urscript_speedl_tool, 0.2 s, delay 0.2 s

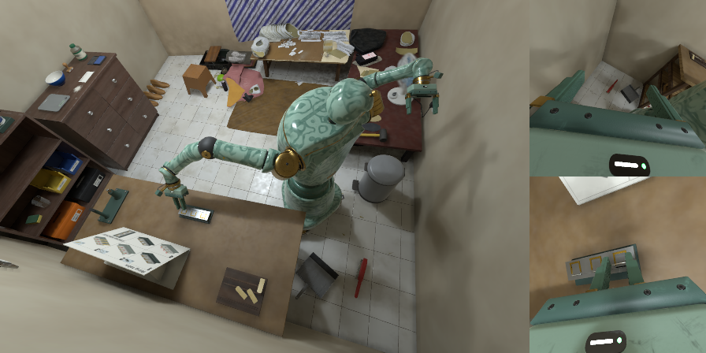R -587 1070 428, -1 83 -56, -96 16 24, 27. L 605 920 778, -5 44 -90, -99 -14 -1, 110. Base. Camera 1141, -13 87 47, 99 14 0

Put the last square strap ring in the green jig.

speedl(in_tool([0.000, 0.000, 0.000, 0.00, 0.00, 0.00]), a=5) # right
rq_move(205) # right
speedl(in_tool([0.000, 0.000, 0.000, 0.00, 0.00, 0.00]), a=5) # left
rq_move(0) # left
set_base([0.000, 0.000, 0.00])
